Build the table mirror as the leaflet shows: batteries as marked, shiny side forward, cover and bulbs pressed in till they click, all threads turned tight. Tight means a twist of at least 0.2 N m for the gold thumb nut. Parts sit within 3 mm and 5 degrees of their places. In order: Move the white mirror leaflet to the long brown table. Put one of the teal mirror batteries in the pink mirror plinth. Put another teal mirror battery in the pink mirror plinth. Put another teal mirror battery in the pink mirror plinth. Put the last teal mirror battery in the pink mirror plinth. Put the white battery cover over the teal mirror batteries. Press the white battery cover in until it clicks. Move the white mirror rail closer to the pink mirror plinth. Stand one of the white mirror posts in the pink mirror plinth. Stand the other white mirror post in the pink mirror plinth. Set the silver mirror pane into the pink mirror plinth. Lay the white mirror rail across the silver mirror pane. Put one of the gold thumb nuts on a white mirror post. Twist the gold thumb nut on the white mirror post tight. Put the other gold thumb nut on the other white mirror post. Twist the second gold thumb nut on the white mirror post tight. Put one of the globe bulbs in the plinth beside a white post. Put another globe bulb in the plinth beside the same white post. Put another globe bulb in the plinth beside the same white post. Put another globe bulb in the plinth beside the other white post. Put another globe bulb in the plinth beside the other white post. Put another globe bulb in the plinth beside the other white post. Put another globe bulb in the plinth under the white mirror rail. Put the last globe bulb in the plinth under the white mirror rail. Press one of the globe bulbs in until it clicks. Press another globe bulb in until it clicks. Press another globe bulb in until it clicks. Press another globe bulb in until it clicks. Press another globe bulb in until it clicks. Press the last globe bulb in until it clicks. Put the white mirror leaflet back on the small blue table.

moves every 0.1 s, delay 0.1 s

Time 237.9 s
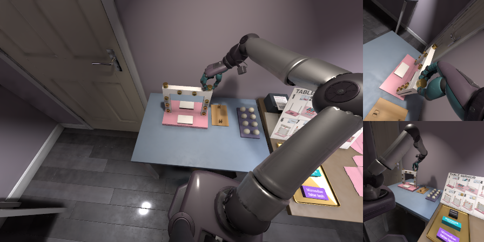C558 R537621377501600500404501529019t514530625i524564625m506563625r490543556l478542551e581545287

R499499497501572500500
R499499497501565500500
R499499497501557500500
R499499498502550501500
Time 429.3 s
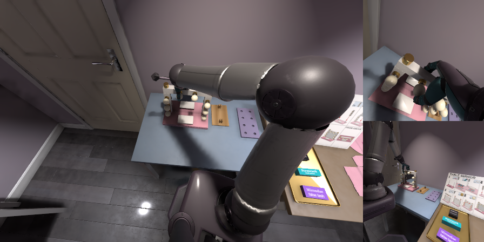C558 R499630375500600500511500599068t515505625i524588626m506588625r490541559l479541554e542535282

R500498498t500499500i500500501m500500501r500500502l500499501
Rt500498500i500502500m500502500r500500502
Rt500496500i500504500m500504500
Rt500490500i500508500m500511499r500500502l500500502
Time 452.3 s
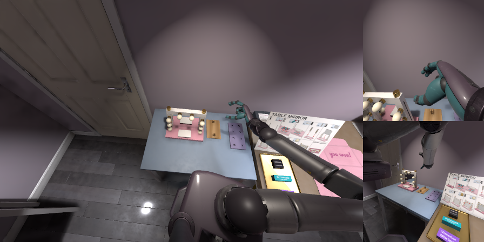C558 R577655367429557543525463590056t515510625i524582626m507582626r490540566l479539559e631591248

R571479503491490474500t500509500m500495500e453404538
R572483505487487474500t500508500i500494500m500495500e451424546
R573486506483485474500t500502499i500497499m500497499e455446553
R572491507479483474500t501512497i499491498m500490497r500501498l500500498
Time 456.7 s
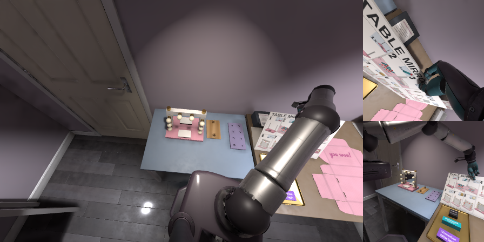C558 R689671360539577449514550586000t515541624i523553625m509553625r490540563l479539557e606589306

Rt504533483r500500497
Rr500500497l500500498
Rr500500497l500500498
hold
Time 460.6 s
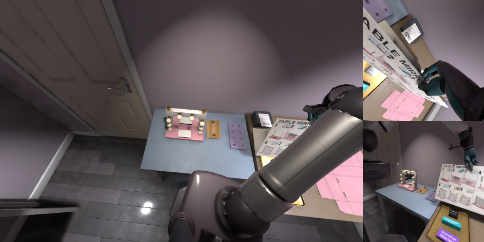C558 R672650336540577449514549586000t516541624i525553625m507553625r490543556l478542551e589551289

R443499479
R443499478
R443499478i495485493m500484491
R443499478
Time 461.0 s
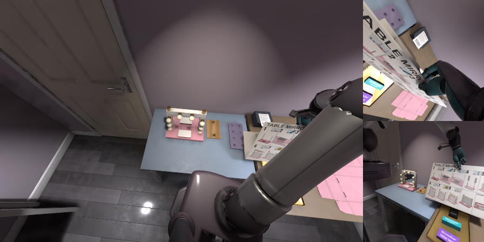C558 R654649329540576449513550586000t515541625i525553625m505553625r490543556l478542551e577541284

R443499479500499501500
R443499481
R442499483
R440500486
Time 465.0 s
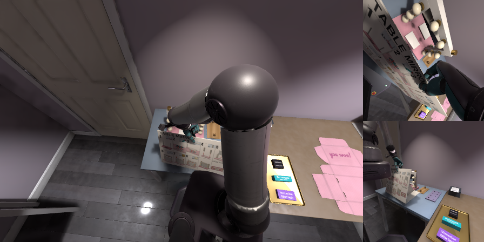C558 R517667324540576450512550586000t515541624i519554625m507552625r490543556l478542551e524539285

hold
Rt501532483m499485491
R501499498500499500500t501532483m502483489
R500501498500497500500
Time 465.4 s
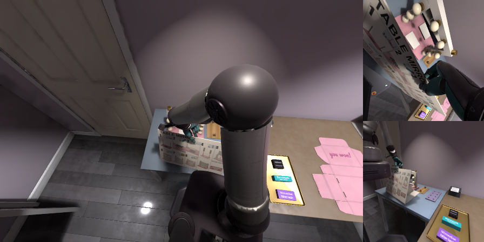C558 R517667324540576450512550586000t514541624i519555625m503551624r490543556l478542551e524539285

R498502497500495500500t500532483i501483492m501485491
R497503497500494500500m499487493
R497503497500494500500
R498504498500494500500
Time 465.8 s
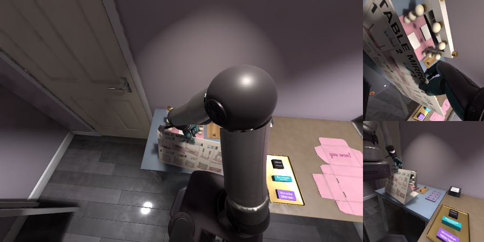C558 R517668324543576452508550586000t515541624i522554625m506552625r490543556l478542551e523540285

R498504498500494500500t498533483i498485493
R498505498500495500500
R498505498500496500500
R499507498
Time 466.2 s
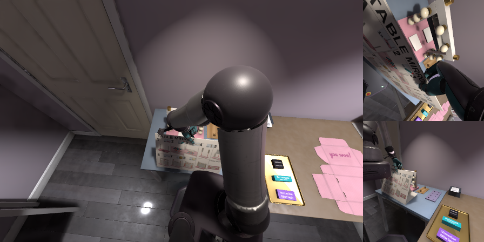C558 R516670324546576454503550587000t515541624i521554625m507552625r490543556l478542551e522540285

R500507500
R501506502
R501505506
R502504508
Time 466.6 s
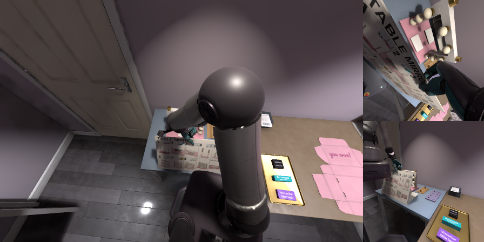C558 R516672324547576455501550587000t515541625i521554625m507552625r490543556l478542551e520542287

R502505508
R502505508
R502505508t497532483
R502505509
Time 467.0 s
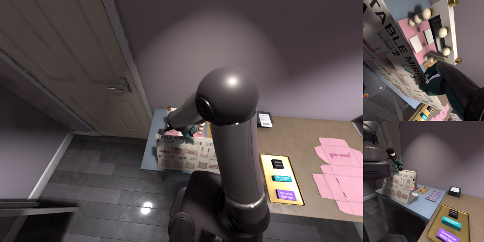C558 R516674328547576455501550587000t514541624i521554625m507552625r490543556l478542551e520543289

R502504508
R502504508
R502503507
R502503507
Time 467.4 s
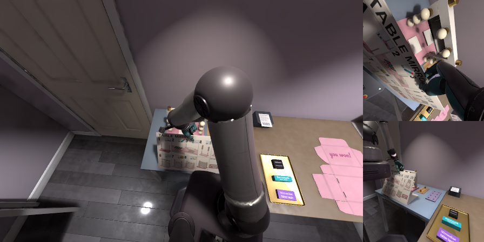C558 R516676331547576455501550586000t514541624i521554625m507553625r490543556l478542551e519545292

R501502505
hold
hold
Rm498485492
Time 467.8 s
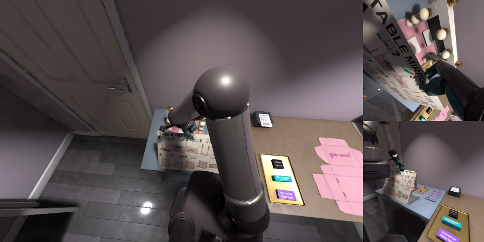C558 R517676333547576455501550586000t513541624i521553625m507553625r490543556l478542551e519546293

hold
hold
Rt499525488i500488495m501488493
Rt500509497i500496499m501495498
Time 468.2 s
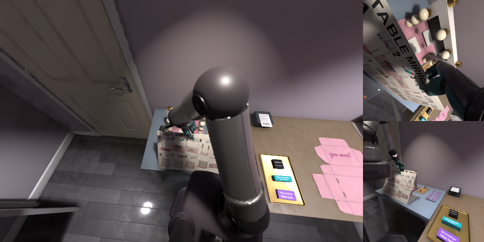C558 R516676333547576455501550587000t512541624i520554625m504553625r490543556l478542551e519546293

Rt500499500i500501500m500501500
Rt500497500i499503500m499503500
Rt499496499i500505500m499506500
Rt501483499i500518500m500517500r500500503l500499504
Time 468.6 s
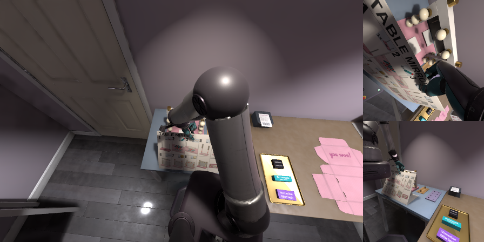C558 R517676333547576455501550587002t513538625i521555625m505555625r490543556l478542551e519546293

R501499499t501481499i501515501m501516500r500499504l500499503
R500498500t502487500i502511500r500498507l501498506
R495491504t501496500i502503500r500499504l500499503
R490483508r500501503
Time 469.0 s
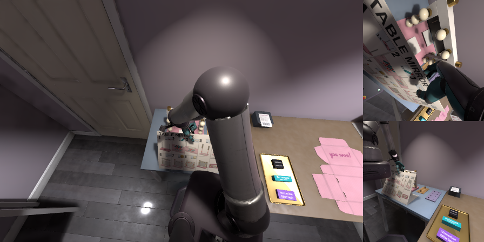C558 R516676333547576455501550587035t514521624i522571625m506571625r490541562l479540555e519546293

R487476512i501500500r500500502l500500502
R486473513t500495500i501506500m500506500r500500502
R486470511t500483500i501518500m500518500
R487467508t500472500i500529500m500527500r500499501l501500502
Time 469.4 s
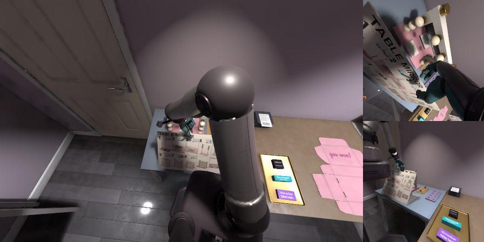C558 R513670336547576455501550587036t515521624i523572625m506573625r490541564l478539558e521544292

R489459501t501475500i500525500m500528500r500499501
R491452494t501482498r500499501
R492446489t500492498i500507498
R494444486i500503499
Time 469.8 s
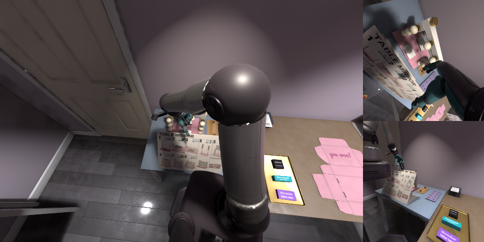C558 R508655338547577455501550587096t516490624i524603625m506605625r490540565l479539560e525538284

R495444485
R495446485t500499500
R495452486
R496460488
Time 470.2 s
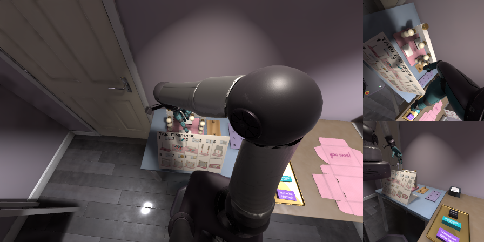C558 R506637333546577456501550587096t515488623i524605625m506606625r490540566l479539560e531533274

R498474492
hold
R500496498
hold
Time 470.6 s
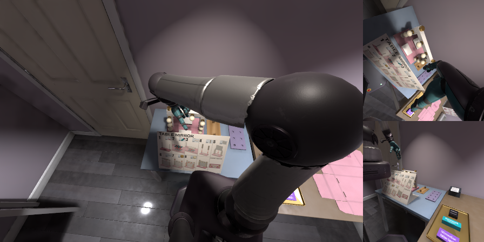C558 R505629331547576456501550587096t515488623i524605625m506606625r490540566l479539560e533532271

hold
hold
hold
hold
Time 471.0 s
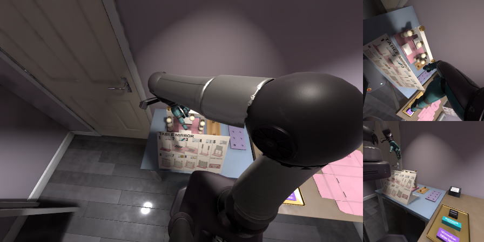C558 R505629331547576455501550587096t515488623i524605625m506606625r490540566l479539560e533532271

hold
hold
hold
hold
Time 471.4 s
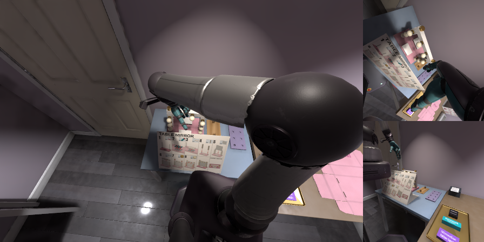C558 R505629331547576455501550587096t515488623i524605625m506606625r490540566l479539560e533532271

done
